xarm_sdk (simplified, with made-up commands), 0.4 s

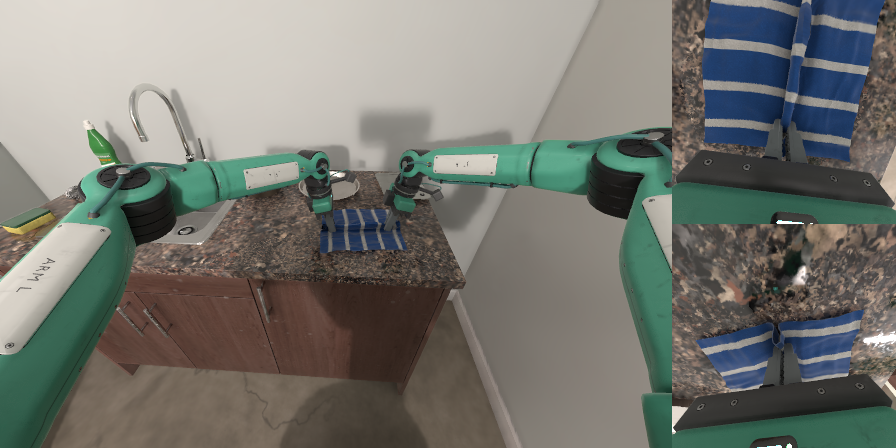R 715 -208 928, 1 24 -97, -100 5 0, 2. L 722 -35 928, -2 -24 -97, -100 5 1, 6. Camera 144 -7 1381, 79 -6 -61, -7 -100 0
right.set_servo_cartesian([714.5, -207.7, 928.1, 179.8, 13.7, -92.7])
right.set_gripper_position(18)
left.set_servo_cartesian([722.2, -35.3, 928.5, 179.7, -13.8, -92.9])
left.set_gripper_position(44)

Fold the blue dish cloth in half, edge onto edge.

right.set_servo_cartesian([720.3, -207.8, 960.5, 184.1, 13.6, -91.7])
right.set_gripper_position(32)
left.set_servo_cartesian([728.5, -35.2, 961.1, 184.2, -13.7, -94.0])
left.set_gripper_position(33)
